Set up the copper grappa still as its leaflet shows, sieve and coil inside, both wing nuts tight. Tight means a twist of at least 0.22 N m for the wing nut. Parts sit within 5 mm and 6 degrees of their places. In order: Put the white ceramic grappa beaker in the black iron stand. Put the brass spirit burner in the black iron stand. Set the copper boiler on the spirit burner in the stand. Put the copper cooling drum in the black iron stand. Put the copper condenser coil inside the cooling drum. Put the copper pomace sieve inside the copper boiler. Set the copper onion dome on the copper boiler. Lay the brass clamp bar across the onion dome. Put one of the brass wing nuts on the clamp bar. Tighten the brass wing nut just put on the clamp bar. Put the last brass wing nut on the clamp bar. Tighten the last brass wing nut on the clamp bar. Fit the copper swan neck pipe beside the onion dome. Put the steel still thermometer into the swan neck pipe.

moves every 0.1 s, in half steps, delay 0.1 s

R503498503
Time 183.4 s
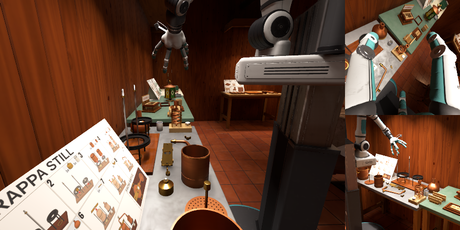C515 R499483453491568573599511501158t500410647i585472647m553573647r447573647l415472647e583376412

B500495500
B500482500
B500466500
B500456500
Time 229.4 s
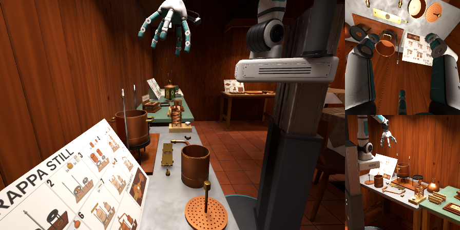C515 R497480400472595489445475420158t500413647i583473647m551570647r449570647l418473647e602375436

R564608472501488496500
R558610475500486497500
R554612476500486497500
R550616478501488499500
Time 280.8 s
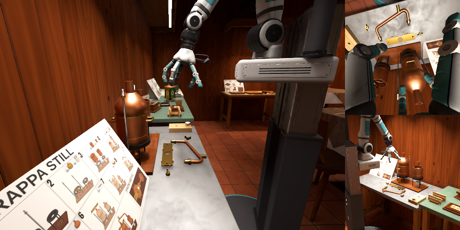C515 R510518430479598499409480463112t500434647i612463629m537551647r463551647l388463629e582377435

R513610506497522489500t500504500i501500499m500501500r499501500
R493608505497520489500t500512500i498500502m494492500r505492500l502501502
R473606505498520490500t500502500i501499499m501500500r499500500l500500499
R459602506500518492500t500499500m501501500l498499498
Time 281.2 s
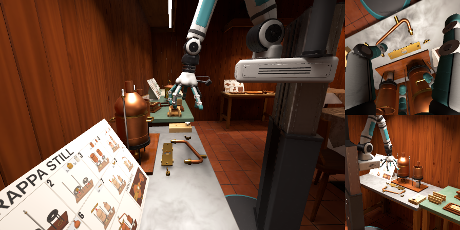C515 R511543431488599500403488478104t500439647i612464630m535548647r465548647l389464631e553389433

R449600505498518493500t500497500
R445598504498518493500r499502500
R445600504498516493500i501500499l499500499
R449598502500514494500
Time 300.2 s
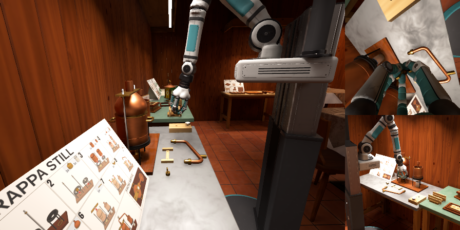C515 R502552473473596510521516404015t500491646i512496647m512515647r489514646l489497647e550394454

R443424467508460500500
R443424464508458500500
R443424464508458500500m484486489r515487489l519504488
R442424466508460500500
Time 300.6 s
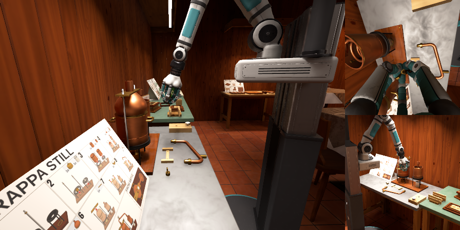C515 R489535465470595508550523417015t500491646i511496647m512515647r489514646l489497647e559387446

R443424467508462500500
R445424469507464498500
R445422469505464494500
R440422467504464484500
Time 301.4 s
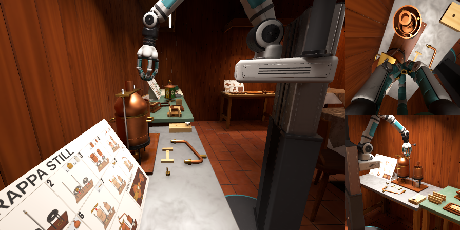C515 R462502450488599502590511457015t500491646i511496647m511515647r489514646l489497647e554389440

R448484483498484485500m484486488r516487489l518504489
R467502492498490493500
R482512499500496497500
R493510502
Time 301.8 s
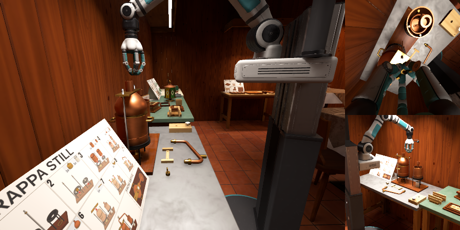C515 R451500446500600500595500468015t500491646i511496647m511515647r489514647l489497647e544396440

hold
R501498501t499510494i481504488m483486488r517487488
hold
hold
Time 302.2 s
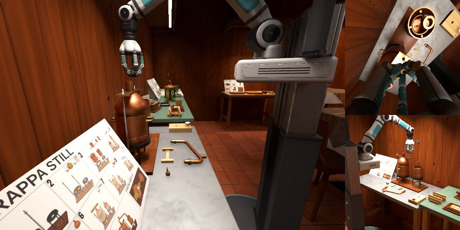C515 R451501446500600500595500468015t500491646i511496647m511515647r489514646l489496647e544396440

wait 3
R504498504
hold
R504496501
R503496500499500499500
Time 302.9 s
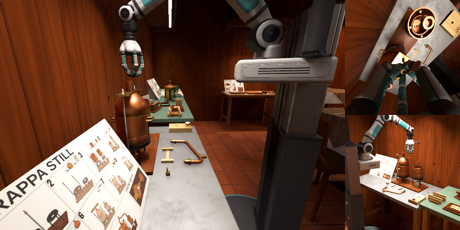C515 R451501447500600500595501468015t500491646i511496647m511515647r489514646l489496647e544396440

hold
R503500503
R503502503
R501504501
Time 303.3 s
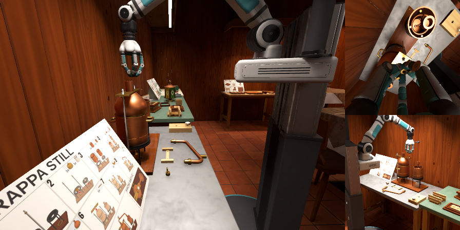C515 R451501447500600500595500468015t500491646i511496647m511515647r489514646l489496647e543396440

hold
hold
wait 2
Rt499510494m483485487r518488488l517504490
hold
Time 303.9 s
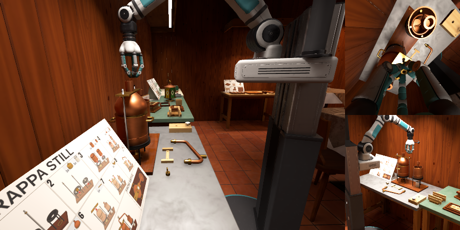C515 R450502447500600500595500468015t500491646i511496647m511515647r489514646l489496647e543397440

hold
R503510503
R503524503
R501532501
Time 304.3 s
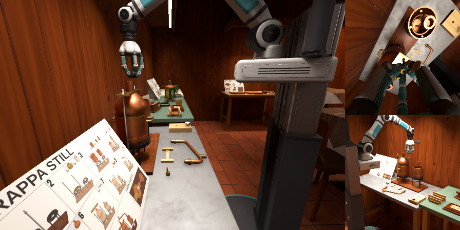C515 R450504447500600500595500468015t500491646i511496647m511515647r489515647l489496647e542398440

R501532501
R504526501
R504516501
R504508501
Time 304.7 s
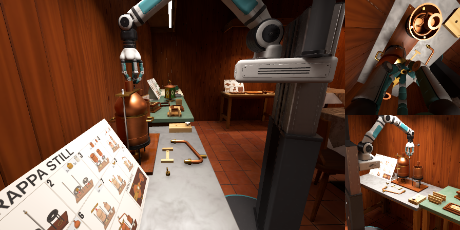C515 R450510447500600500595500468015t500491646i511496647m511515647r489515647l489496647e540400440

R501504501
hold
Rt499510494i482505488m482485486r517487487
hold
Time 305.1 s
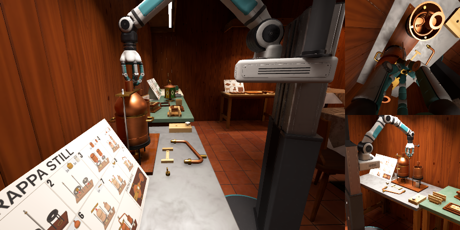C515 R450512447500600500595500468015t500491646i511496647m511515647r489515647l489496647e540400440

R503498503
hold
hold
R504506501
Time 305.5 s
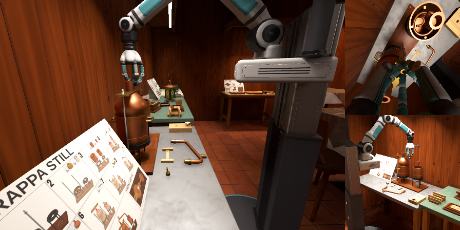C515 R450512447500600500595500468015t500491646i511496647m511515647r489515646l489496647e540400441

R504512501
R501512501t499510494i482505489
R501508501501508501500
R504504504501544501500t499510494
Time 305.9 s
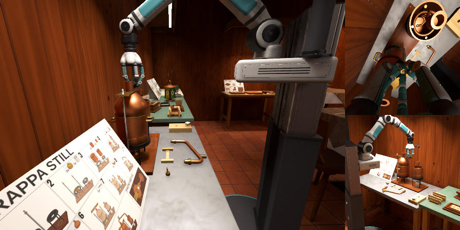C515 R450514447500600500594500467015t500491646i511496647m511515647r489515646l489496647e539401440

R506500505500582500500t499510495r517486488
R506500505500600500500t499510494i483505489m481486486r516486488
R506500505500604500500t500512493i482508488
R507498504500604500500r514485489
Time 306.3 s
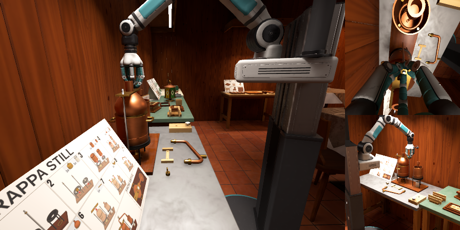C515 R451515447500600500558500418015t500490646i511494647m511515647r491516646l489497647e539401441

R507498504500604500500
R509500502500602500500r513485489
R508498500500602500500
R508498500500604500500l517503490
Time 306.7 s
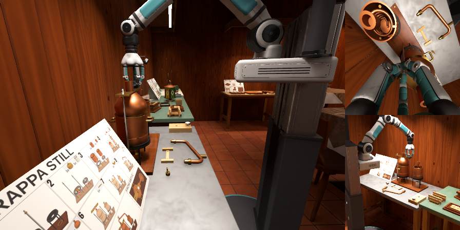C515 R452515448500600500483500402015t500491646i511495647m511515647r491516646l489497647e540400441

R507500498500604500500
R508500497500602500500r513484489
R506498497500602500500
R504500496500604500500m482485487
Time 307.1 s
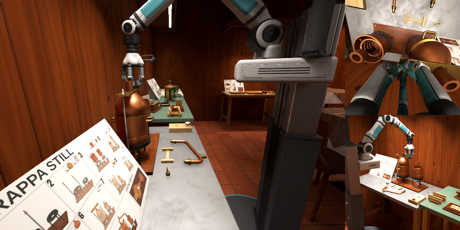C515 R453515447500600500418500443015t500491646i511495647m511515647r490515646l489496647e540399440

R504500496500604500500
R503498494500602500500r512484488
R501500496500602500500m483485487
R500500494499604501500
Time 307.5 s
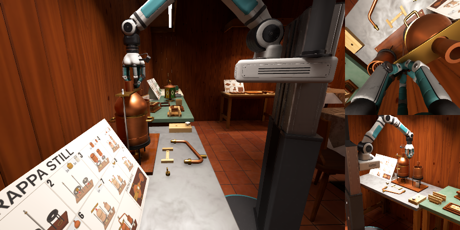C515 R453515446500600501402500518015t500490646i511495647m511515647r490515646l489496647e540399440

R498498496499604501500
R498498496500604500500
R497500497500602500500
R496498499499602501500
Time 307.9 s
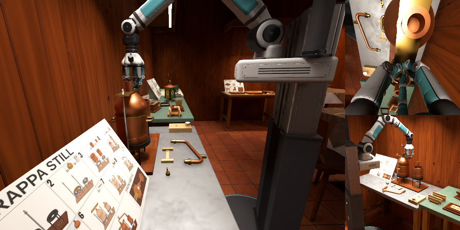C515 R452515445500600500444500583015t500490646i511495647m511515647r490515646l489496648e540400440

R496498499499604501500l517504490
R494498500500604500500
R496498502501602501500
R496498502500602503500
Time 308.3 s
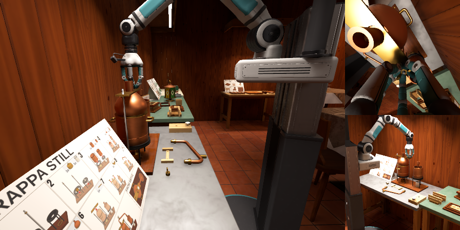C515 R451515445501600500520500598015t500491646i511495647m511515647r490515646l488496648e539401440

R496498504500604503500m484485487r512484488
R497498506500604500500
R497498506500602500500
R499498507501602501500
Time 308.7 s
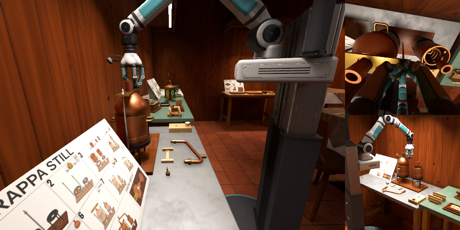C515 R451515445501600500584499555015t500491646i511495647m511515647r489515646l488496648e538401440

R500498506501576501500r512483488
R500498503499534501500
hold
Rm484484487
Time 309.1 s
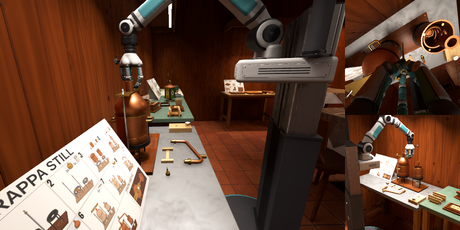C515 R450515446500600499599500513015t500491646i511496647m511515647r489515646l488496648e538401440

Rt500511493i483506489m485485488r511484489l516504491
Rt500505497i491503495m492493495r506492495l508502496
R501496501t500499500i499500500m499500500r501500500l501500500
Ri501500500m500501500r500501500l499500500
hold
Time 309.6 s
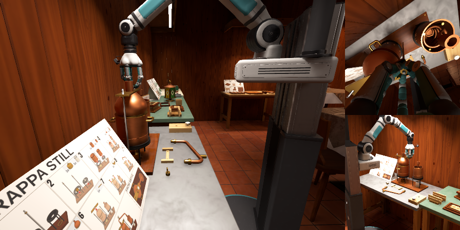C515 R450515446500600500599500513019t500489646i513495647m512517647r488517647l487496648e539401440

Rt500499499i500500499m500500499r500500499l499499499
Ri501500499m500501499r499500499l499499499
Rt500494500i505498499m502504499r497503499l495497499
Rt500490500i508498499m505507499r494507499l491497499
R503480503t500491501i507498500m504506500l492498500
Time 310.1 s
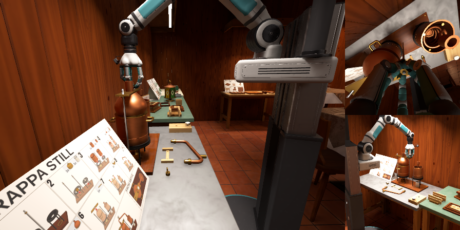C515 R450515446500600500599500514024t500486646i515494646m513519646r487519646l484495647e539401440

R503460503m502502500r497503500l495499500
R504462501500470500500m500499501r500500501
R506480497500426500500t500499500m499498500r502498501
R506494497500404500500t500499500m498497500r502497500
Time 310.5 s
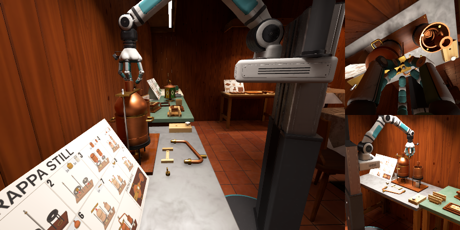C515 R450508446500600500595500531036t500478647i521493646m516522647r483523646l478493647e541399440

R504498498500400500500r502497500
R506496500500398500500m498497500r502497500
R507496501500398500500m498498500r502497500
R507496501500400500500
